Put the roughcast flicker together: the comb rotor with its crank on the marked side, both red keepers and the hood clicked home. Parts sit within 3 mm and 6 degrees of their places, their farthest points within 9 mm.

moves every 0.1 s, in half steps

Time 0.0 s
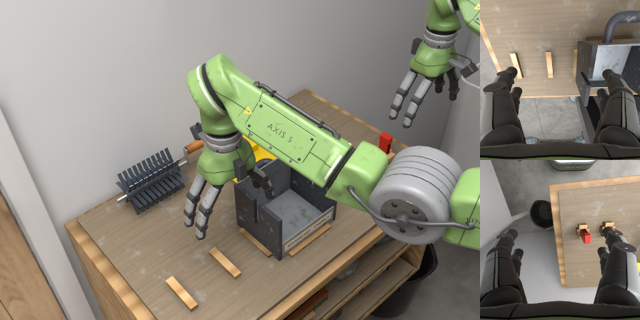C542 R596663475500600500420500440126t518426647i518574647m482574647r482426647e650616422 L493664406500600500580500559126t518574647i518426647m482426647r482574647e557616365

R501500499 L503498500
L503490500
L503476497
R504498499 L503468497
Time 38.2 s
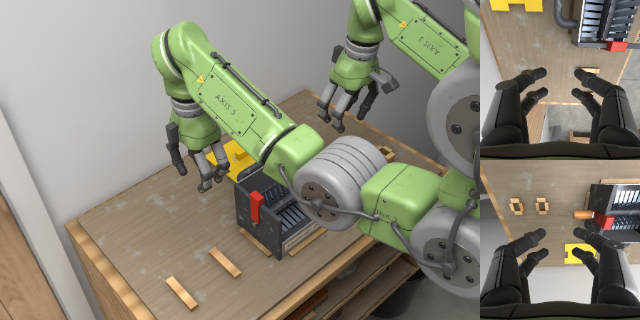C542 R552654457491599506424498435042t519471646i518529647m482528646r482472646e618622416 L481658425500600501564501424042t518529646i518471646m482472646r482529647e533614370

R575508559496502493500 L539498593504500502500
R575508556496502493500 L539498593
R575508556496500493500 L539502593
R576506557497500494500 L537512592
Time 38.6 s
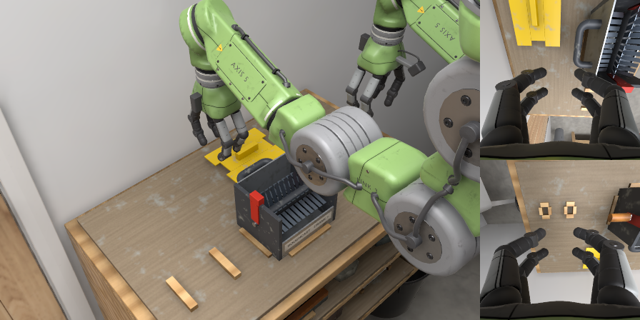C542 R568656470496600503424498436042t519471646i518529647m482528646r482472646e623620418 L489658446499600503564502424042t518529646i518471646m482472646r482529647e533610382

R574506554497502494500 L536526587
R560506545497502494500 L533542581504500502500
R544504532497500494500e502486514 L531556576
R524500516e503484506 L528564570
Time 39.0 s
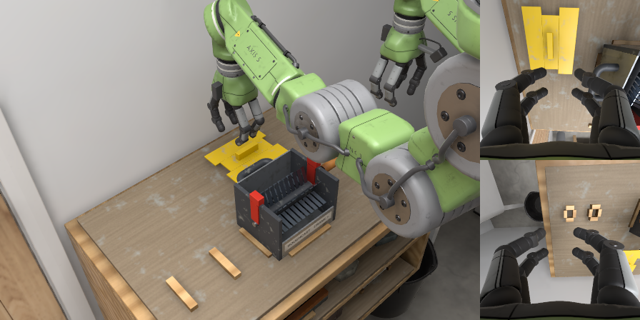C542 R581657481499600500423499436042t519471646i518529647m482528646r482472646e626618421 L496667465499600503565503424042t518529646i518471646m482472646r482529647e534608394

L524564563
L517558544504502502500
R500498497 L511546526
L504528507
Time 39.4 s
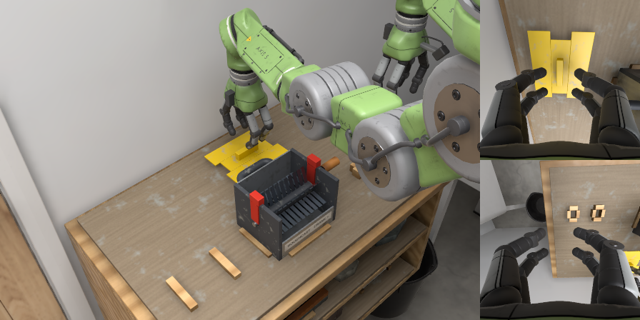C542 R582657481500600500423500436042t519471646i518529647m482528646r482471646e626617421 L501680476498600504564504423042t518529646i518471646m482472646r482529647e534606403

hold
hold
hold
hold
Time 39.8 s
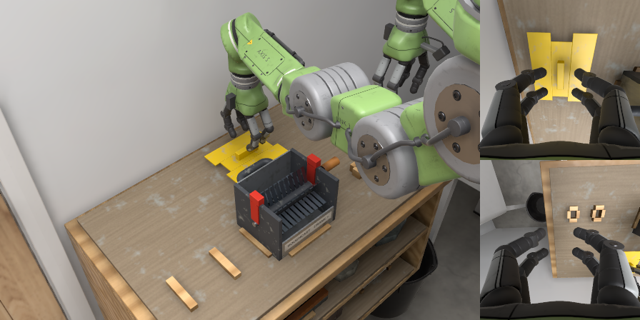C542 R582657481500600500423500436042t519471646i518529647m482528646r482471646e626617421 L501681476498600505564505423042t518529646i518471646m482472646r482529647e534607403

hold
L500500497
R500498497 L499500496
hold
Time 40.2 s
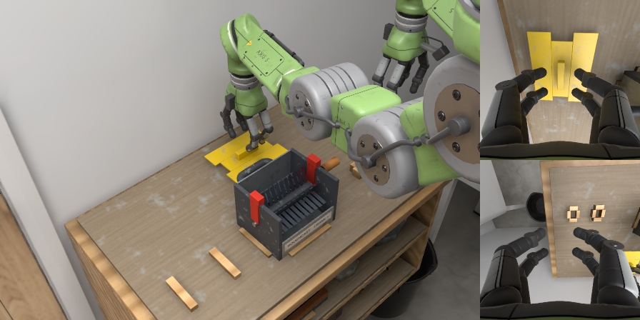C542 R582657481500600500423500436042t519471646i518529647m482528646r482471646e626617421 L500681476498600505564505423042t518529646i518471646m482472646r482529647e534607403

R499498496
hold
hold
L500512494497500500500t500495500i500505500m500505500r500495500
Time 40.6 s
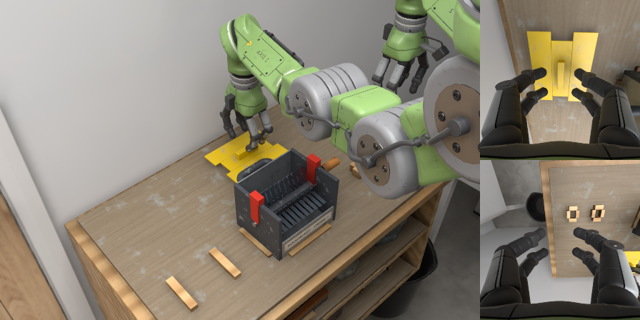C542 R582657481500600500423500436042t519471646i518529647m482528646r482471646e626617421 L500681476498600505564505423042t518529646i518471646m482472646r482529647e534607403

L499524493
L500528494t500495500i500505500r500495500
L500528494500498500500t500495500i500505500m500505500r500495500
L500524497t500495500i500505500m500504500r500495500
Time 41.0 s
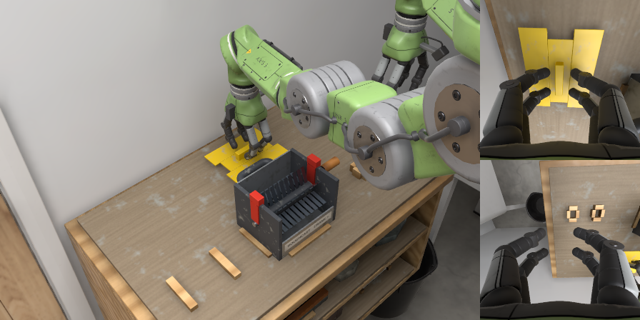C542 R582657481500600500423500436042t519471646i518529647m482528646r482471646e626617421 L500688475498600503564503424029t518522646i518478646m482478646r482522647e533607404

L500516497t500495500i500505500m500504500r500495500
Lt500495500i500505500m500504500r500495500
L502500496t500495500i500505500m500504500r500495500
Lt500495500i500505500m500504500r500495500
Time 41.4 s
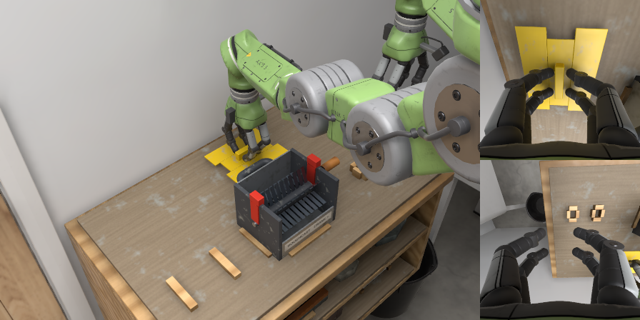C542 R582657481500600500423500436042t519471646i518529647m482528646r482471646e626617421 L500690475498600503564503424017t518516646i518483647m482482646r482517647e533607405

Lt500495500i500505500m500504500r500495500
Lt500495500i500505500m500504500r500495500
Lt500498500i500501500m500504500r500495500
Lt500501500m500502500r500499500
Lt500484493i500524489m500522490r500478489
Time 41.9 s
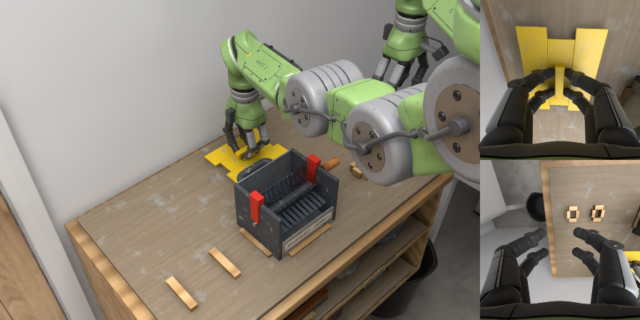C542 R582657481500600500423500436042t519471646i518529647m482528646r482471646e626617421 L500690475498600503564504424012t518513647i518485647m482485647r482513647e533607405

Lt500469481i500543471m500541473r500459471
Lt500460470i500552453m500551455r500449453
Li500551454m500550456r500450455
Lt500462472r500451456
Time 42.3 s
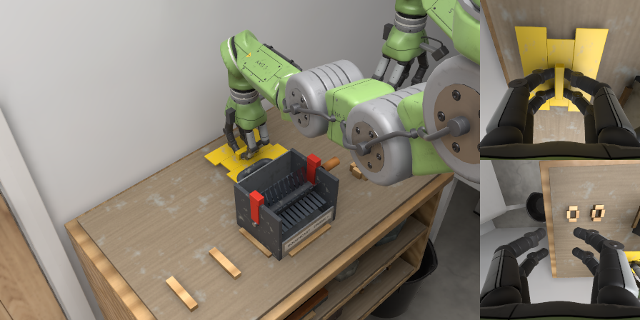C542 R582657481500600500423500436042t519471646i518529647m482528646r482471646e626617421 L500690475498600503564503424007t518510645i518488646m482487645r482510645e533607405

Lt500463472m500549457r500451457
hold
L503496497
L503494497
hold
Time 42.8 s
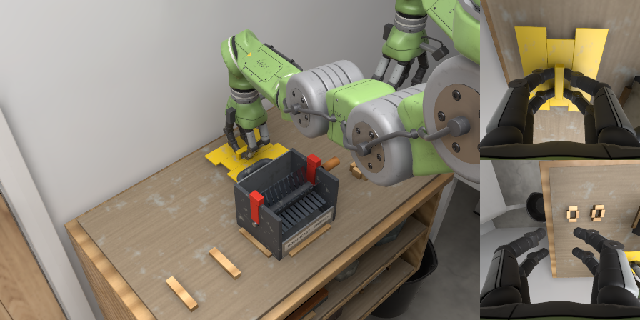C542 R582657481500600500423500436042t519471646i518529647m482528646r482471646e626617421 L500690475498600503564504424007t518510645i518487646m482487645r482510645e533607405

hold
hold
L502492496
L502478496
L502444496
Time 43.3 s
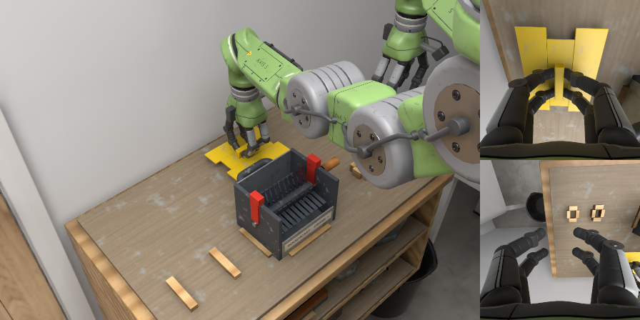C542 R582657481500600500423500436042t519471646i518529647m482528646r482471646e626617421 L500688475498600503564503424007t518510645i518487646m482487645r482510645e533607404

L500410497
L502396496
L502394493
L506400483
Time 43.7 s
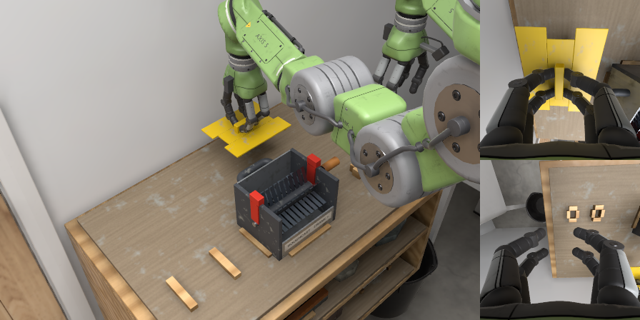C542 R582657481500600500423500436042t519471646i518529647m482528646r482471646e626617421 L500667475498600504564504424007t518510645i518488646m482487645r482510645e534603402

L511410468
L523440440
L532470415
L536490402499502499500
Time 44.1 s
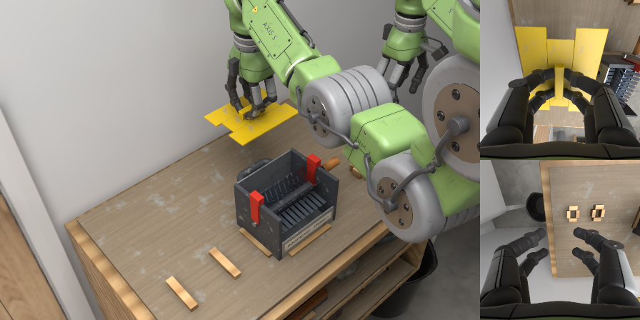C542 R582657481500600500423500436042t519471646i518529647m482528646r482471646e626617421 L505654463498600504564505424007t518510645i518487646m482487645r482510645e539604391

L538496401
L538500401499500499500e536530419
L539502402e536528419
L538502403e536524419
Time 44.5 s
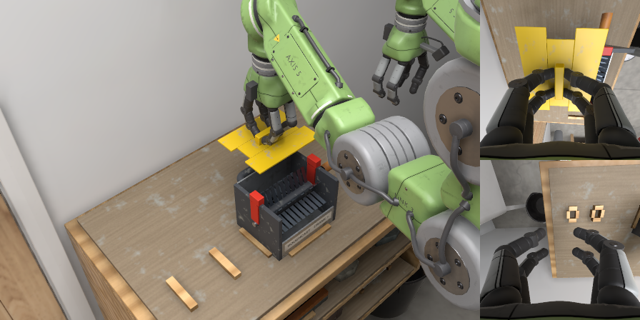C542 R582657481500600500423500436042t519471646i518529647m482528646r482471646e626617421 L513653442498600505564505423007t518510645i518487646m482487645r482510645e547611372

L536502408e535522423
L529506423
R501498499 L521510444
L511508471
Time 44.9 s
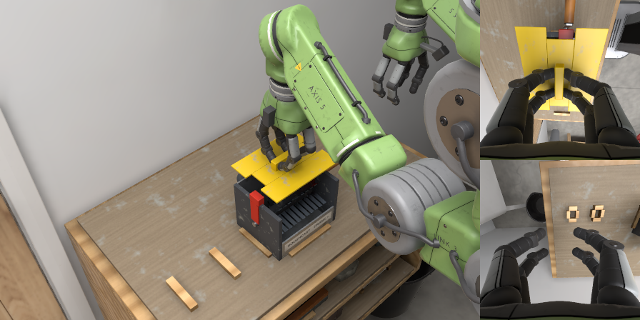C542 R582657481500600500423500436042t519471646i518529647m482528646r482471646e626617421 L519654426498600505564505423007t518510645i518487646m482487645r482510645e554614357

L504504490
hold
hold
hold
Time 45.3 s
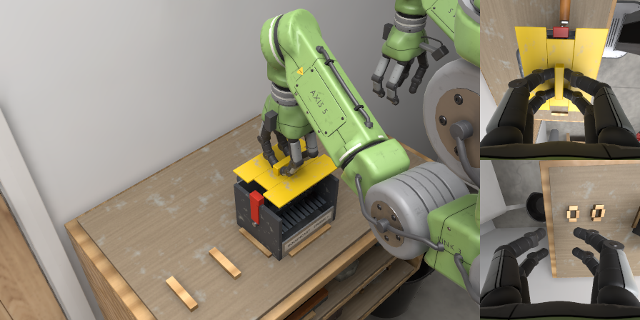C542 R582657481500600500423500436042t519471646i518529647m482528646r482471646e626617421 L519655425498600504564504423007t518510645i518487646m482487645r482510645e554614357

hold
hold
L501500499
Le497518503
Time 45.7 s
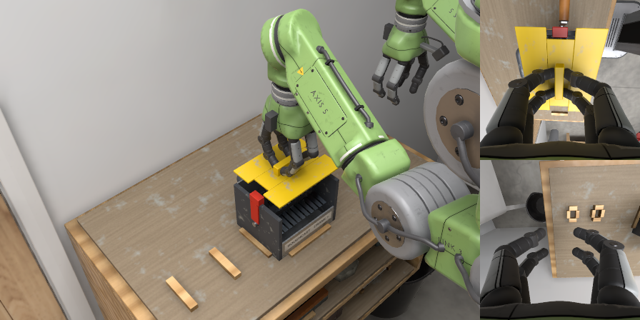C542 R582657481500600500423500436042t519471646i518529647m482528646r482471646e626617421 L520655425498600504564504423007t518510645i518487646m482487645r482510645e554615357

L501500499
hold
hold
L500500497501500501500
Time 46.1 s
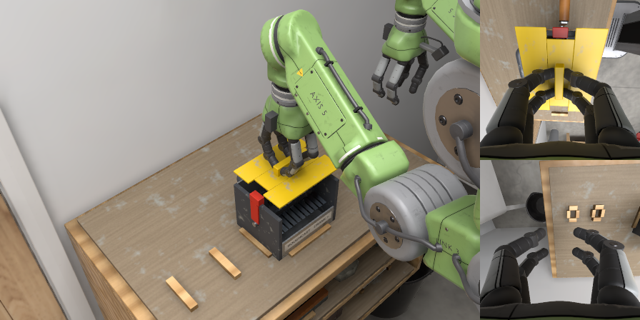C542 R582657481500600500423500436042t519471646i518529647m482528646r482471646e626617421 L520655425499600504564504423007t518510645i518487646m482487645r482510645e554616357

L497504497503500503500
L500512497t500464474
L500518497
L501524499
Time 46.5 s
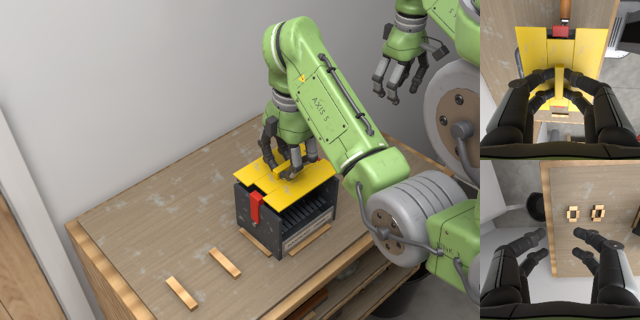C542 R582657481500600500423500436042t519471646i518529647m482528646r482471646e626617421 L519658425497600505564505423007t518510645i518488646m482487645r482510645e555618356

L501524499
L501524499
L500522497
L501518499
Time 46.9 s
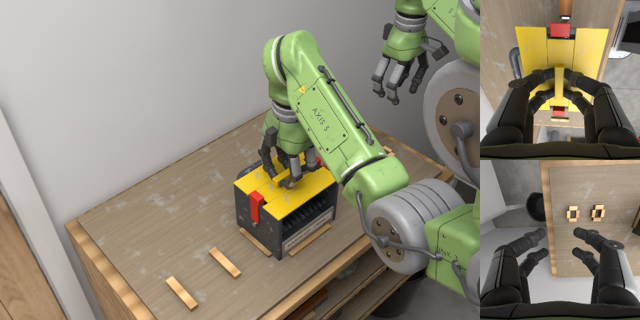C542 R582657481500600500423500436042t519471646i518529647m482528646r482471646e626617421 L519663425497600505564506423007t518510645i518488646m482488645r482510645e555621355

L502522496
L502530496
L500536497499500499500t500463473i500551456
L500534497
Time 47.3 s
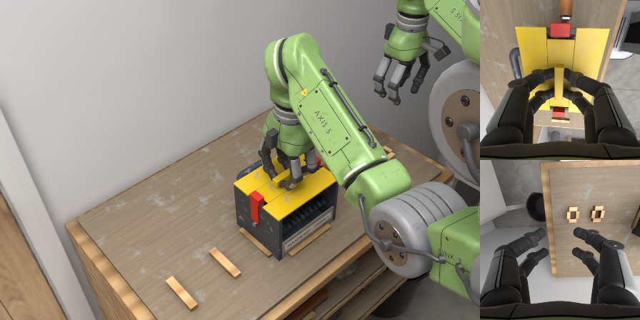C542 R583657480500600500423500436042t519471646i518529647m482528646r482471646e625617421 L519664425497600507564507423007t518510645i518487646m482488645r482510645e555621355

hold
L500522497
L500510497
L500500497
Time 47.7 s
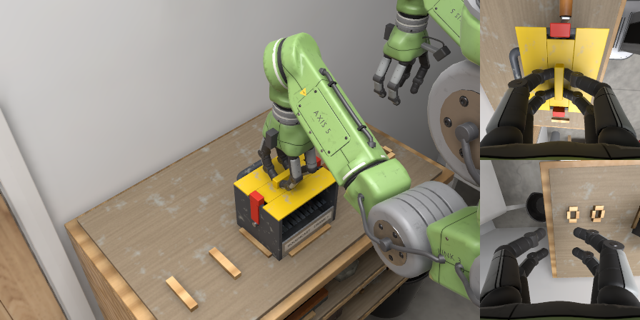C542 R582657481500600500423500436042t519471646i518529647m482528646r482471646e625617421 L519664425497600506564506423007t519510645i518487646m482487645r482510645e555621355

L500490497
L500488497
hold
hold
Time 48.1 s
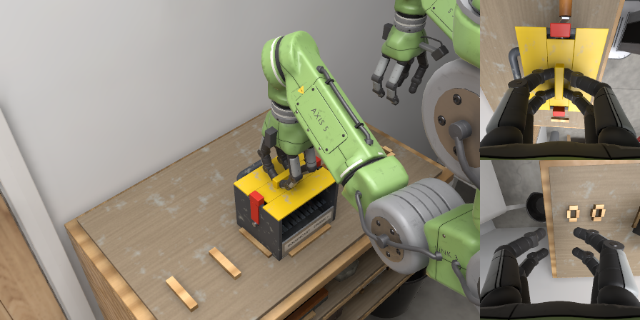C542 R582657481500600500423500436042t519471646i518529647m482528646r482471646e626617421 L519664425498600505564505423007t519510645i518487646m482488645r482510645e555620355

hold
L501490499t500470481i500543470m500541471r500459470
Lt500489495i500517493m500516493r500484493
Lt500501500i500500501m500500501r500500501
Lt500501500i500499500m500499500r500501500
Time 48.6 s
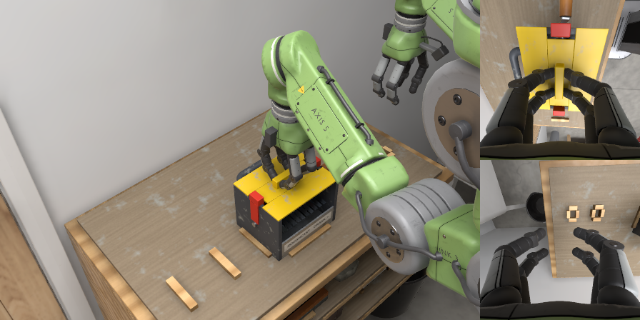C542 R582657481500600500423500436042t519471646i518529647m482528646r482471646e626617421 L519663425498600505564505423009t519511646i518487647m482487646r482511646e555620355

Lt500501499i500499499m500499499r500501499
Lt500501499i500499499m500499499r500500499
Lt500505499i500495499m500495499r500505499
Lt500508501i500493500m500492500r500508500
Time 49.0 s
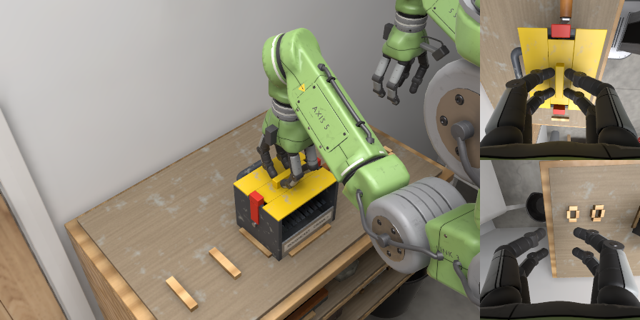C542 R582657481500600500423500436042t519471646i518529647m482528646r482471646e626617421 L519662425497600505564506423015t519515645i518484646m482484646r482514646e555620355

Li500494500m500494500
Li500497500m500497501
hold
L502492496
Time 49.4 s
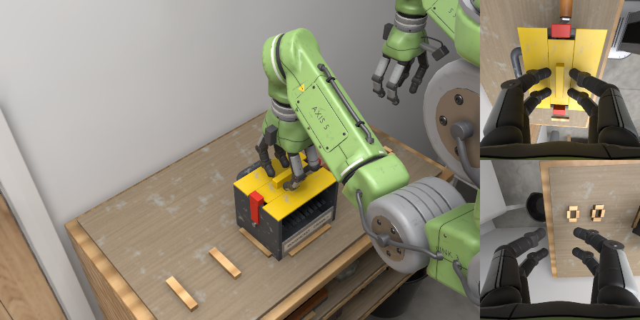C542 R582657481500600500423500436042t519471646i518529647m482528646r482471646e626617421 L519662425498600505564506423027t519521646i518478646m482478646r482521646e555620355

L503484497
Re499498501 L501470499e496496510
L504458502
L519454515
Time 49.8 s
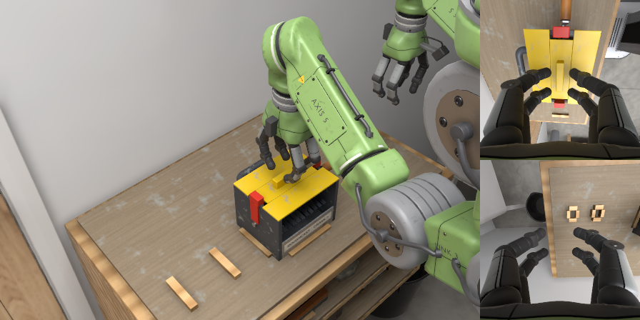C542 R582657481500600500423500436042t519471646i518529647m482528646r482471646e626617421 L519658425497600505564506423027t519521646i518479646m482478647r482521646e554618356

L540460531497500500500e499472525
L557474545496500498500e502482537
L564490553e505488540
L565508554497500497500e507494540
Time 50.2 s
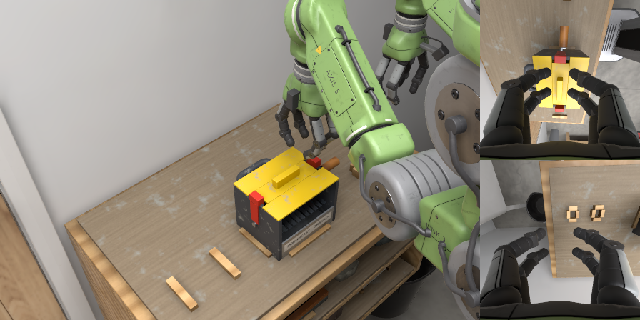C542 R582657481500600500423500436042t519471646i518529647m482528646r482471646e626617421 L529651433498600503564504423027t519521646i518479646m482478647r482521646e555613363

L564522553
L553544544499500499500
L540558534499500499500
L528558521499500499500
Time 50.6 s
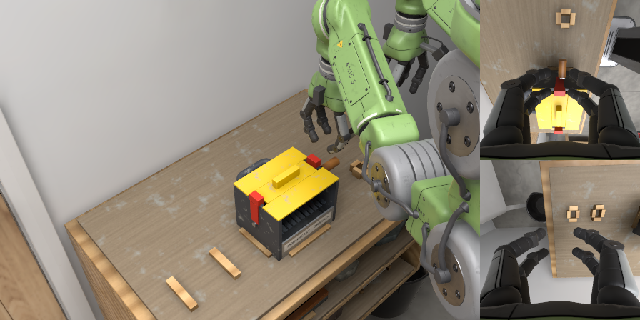C542 R582657481500600500423500436042t519471646i518529647m482528646r482471646e626617421 L542659445499600500564501423027t519521646i518479646m482478647r482521646e557616371

L517548512
L508526503
L503506500
L500500497
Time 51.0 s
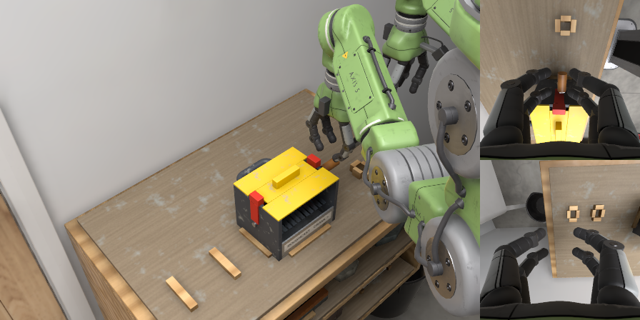C542 R582657481500600500423500436042t519471646i518529647m482528646r482471646e626617421 L545666447499600500564501423027t519521646i518479646m482478647r482521646e557619372

hold
hold
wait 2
L499498499
hold
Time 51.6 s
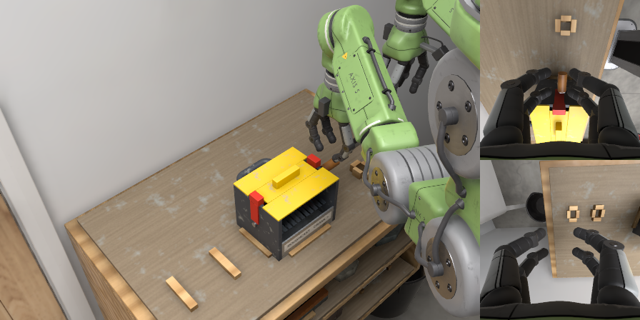C542 R582657481500600500423500436042t519471646i518529647m482528646r482471646e626617421 L544666447499600500564501423027t519521646i518479646m482478647r482521646e557619372

hold
hold
L504512496499500499500
L509526492
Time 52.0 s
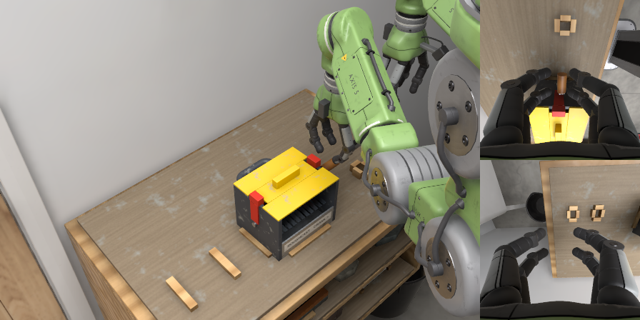C542 R582657481500600500423500436042t519471646i518529647m482528646r482471646e626617421 L545668446500600500564500423027t519521646i518479646m482478647r482521646e557619372

L506534492
L504536493
L507530490
L510520485
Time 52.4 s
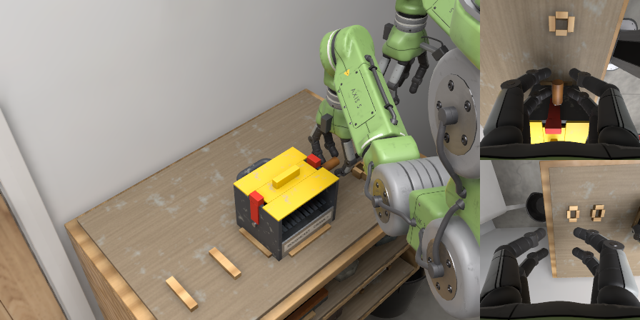C542 R582657481500600500423500436042t519471646i518529647m482528646r482471646e626617421 L546675445500600500564500423027t519521646i518479646m482478647r482521646e558622370

hold
hold
L496498504
L490498510
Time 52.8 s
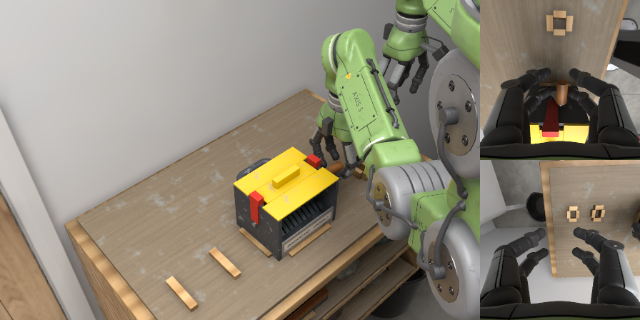C542 R582657481500600500423500436042t519471646i518529647m482528646r482471646e626617421 L546676445500600500564500423027t519521646i518479646m482478647r482522646e558623369

L490496512
L490496510
L491494508
L493494507
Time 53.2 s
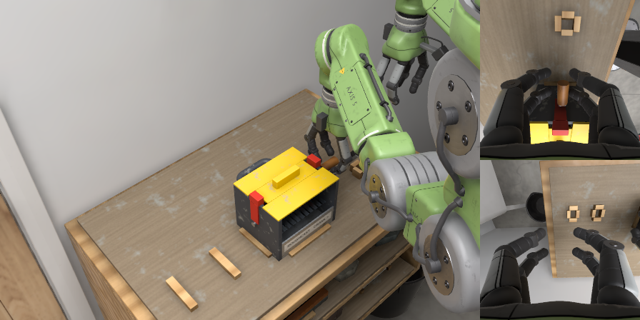C542 R582657481500600500423500436042t519471646i518529647m482528646r482471646e626617421 L544675447500600500564500423027t519521646i518479646m482478647r482522646e557622372

L496496504
L497498503
hold
L500496497
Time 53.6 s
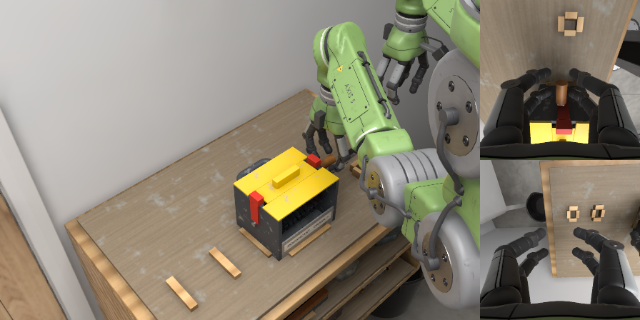C542 R582657481500600500423500436042t519471646i518529647m482528646r482471646e626617421 L543675448500600500564500423027t519521646i518479646m482478647r482522646e557622373

L503494494
L504492493
L504480493
L503466494
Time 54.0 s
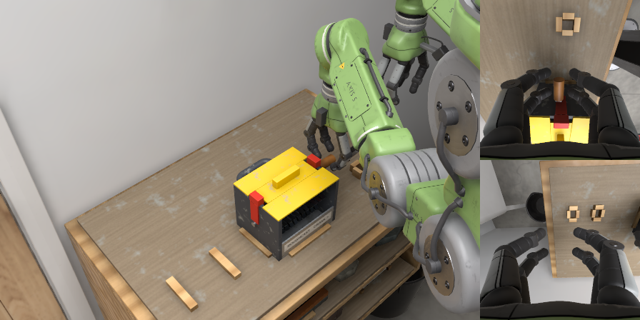C542 R582657481500600500423500436042t519471646i518529647m482528646r482471646e626617421 L544672447500600500564500423027t519521646i518479646m482478647r482522646e557621372

L503446494
L503430494
L502420496
L500422497
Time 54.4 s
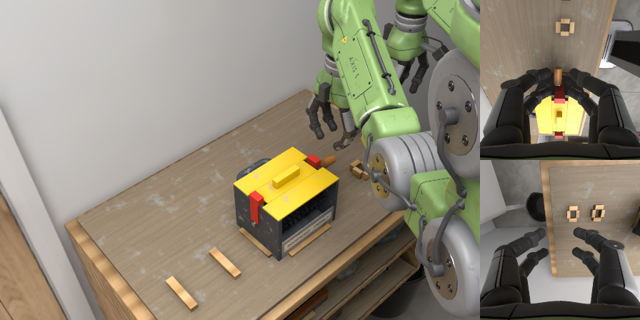C542 R582657481500600500423500436042t519471646i518529647m482528646r482471646e626617421 L544656447500600500564500423027t519521646i518479646m482478647r482522646e557614373

L500452497
hold
hold
hold
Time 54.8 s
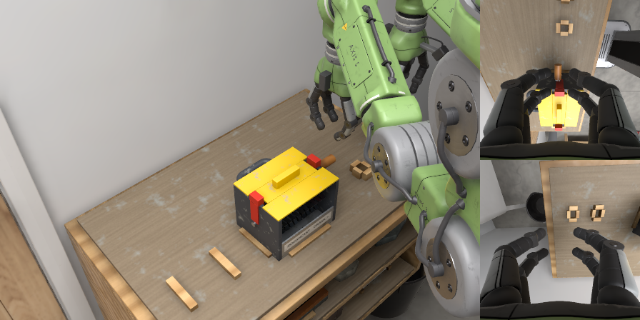C542 R582657481500600500423500436042t519471646i518529647m482528646r482471646e626617421 L544652447500600500564500423027t519521646i518479646m482478647r482522646e557610373

L499520501
L497542503
L497552503
L499556499
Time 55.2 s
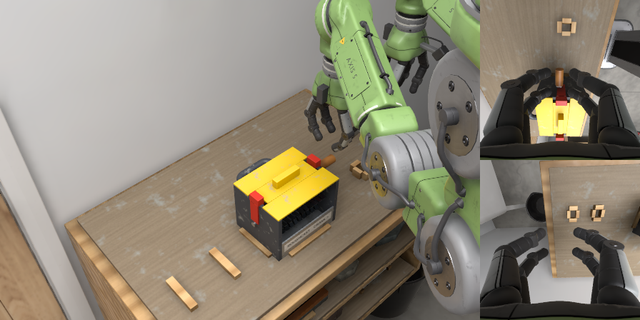C542 R582657481500600500423500436042t519471646i518529647m482528646r482471646e626617421 L544660448500600499564499423027t519521646i518479646m482478647r482522646e557614374

L500552497
L500546497
L500542500
L499538501
